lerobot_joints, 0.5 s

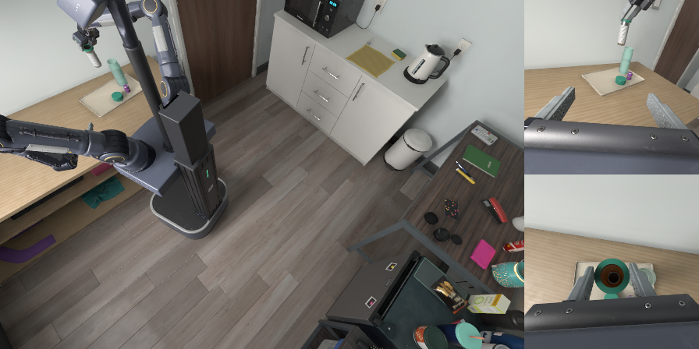R joints 25 39 50 86 105 -53 48, 638 -206 314, 59 -2 -81, -4 -100 0, 52. L joints 44 29 -1 141 86 64 1, 361 175 222, 64 -74 -20, -75 -66 8, 110. Torso joints 540. Base. Camera -665 452 1186, 15 -46 -88, -88 -47 10
{"right_j1.pos": 25.1, "right_j2.pos": 38.7, "right_j3.pos": 50.3, "right_j4.pos": 86.4, "right_j5.pos": 105.2, "right_j6.pos": -53.1, "right_j7.pos": 48.0, "right_grip.pos": 48, "left_j1.pos": 43.6, "left_j2.pos": 29.1, "left_j3.pos": -0.5, "left_j4.pos": 140.8, "left_j5.pos": 86.2, "left_j6.pos": 64.1, "left_j7.pos": 1.5, "left_grip.pos": 100, "t1.pos": 539.7, "forward.pos": 0.0, "left.pos": 0.0, "turn_left.pos": 0.0}

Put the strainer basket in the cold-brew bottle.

{"right_j1.pos": 30.0, "right_j2.pos": 35.4, "right_j3.pos": 52.9, "right_j4.pos": 90.8, "right_j5.pos": 108.0, "right_j6.pos": -50.3, "right_j7.pos": 43.6, "right_grip.pos": 39, "left_j1.pos": 43.6, "left_j2.pos": 29.1, "left_j3.pos": -0.5, "left_j4.pos": 140.8, "left_j5.pos": 86.3, "left_j6.pos": 64.1, "left_j7.pos": 1.5, "left_grip.pos": 100, "t1.pos": 539.8, "forward.pos": -0.1, "left.pos": 0.1, "turn_left.pos": 0.0}
